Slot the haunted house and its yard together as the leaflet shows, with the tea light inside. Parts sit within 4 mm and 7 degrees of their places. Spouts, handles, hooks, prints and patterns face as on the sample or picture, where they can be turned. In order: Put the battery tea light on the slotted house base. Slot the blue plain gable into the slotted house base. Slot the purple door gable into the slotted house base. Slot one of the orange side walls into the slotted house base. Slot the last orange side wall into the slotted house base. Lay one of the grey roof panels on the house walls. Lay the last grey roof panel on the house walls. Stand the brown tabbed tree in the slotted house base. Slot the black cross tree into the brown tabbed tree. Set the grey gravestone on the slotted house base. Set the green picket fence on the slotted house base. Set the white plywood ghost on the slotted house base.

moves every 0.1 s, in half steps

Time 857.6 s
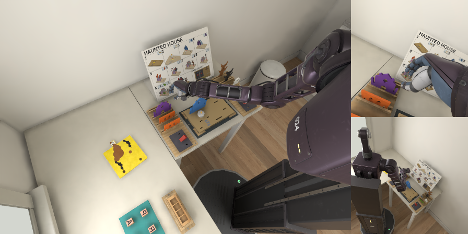C559 R501685392464593498451483585026t512520605i520558606m505558606r492534555l482532550e595638360

R445534490485490504500
R471532492
R487524494496498501500
hold
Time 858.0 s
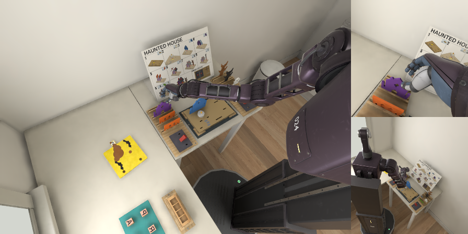C559 R493691391463592490447488584026t512520605i520558606m505558606r492534555l482532550e586637361

hold
R500500498
hold
hold
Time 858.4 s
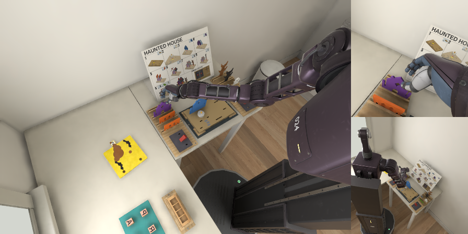C559 R493691391463592490447488584026t512520605i520558606m505558606r492534555l482532550e586637360

R494510497t500505500i500493500m500494500
R491522495
R485532494t500505500i500493500m500494500
R485534494t500505500i500493500m500494500
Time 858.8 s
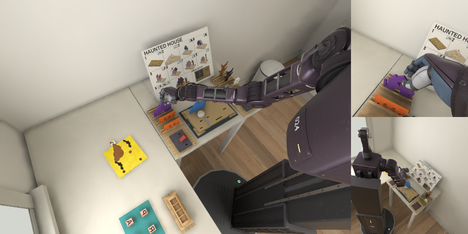C559 R491696390463592490447488584014t513525605i520551606m506552606r492534555l482532550e583637359

R486528496t500505500i500493500m500494500
R493520495t500505500i500492499m500494499
Rt500505500i499494499m500494499
R500502498t500505500m500495500
